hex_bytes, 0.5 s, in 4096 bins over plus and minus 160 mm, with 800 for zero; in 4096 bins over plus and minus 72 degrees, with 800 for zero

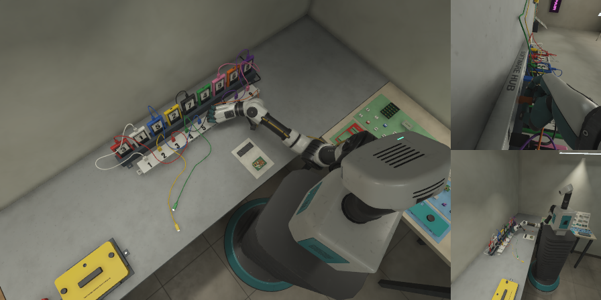R -59 1096 635, -64 52 57, -73 -17 -67, 3, tips 17 33 106, 21 61 109, 6 43 69, -10 41 61, -22 40 54. Base. Camera 1143, 1 93 38, 100 -1 0

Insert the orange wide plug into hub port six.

75882A7B38787CB78BDC67FB7D47FC7ED82D80780080D82A8017FE80E8007FF80E800800800
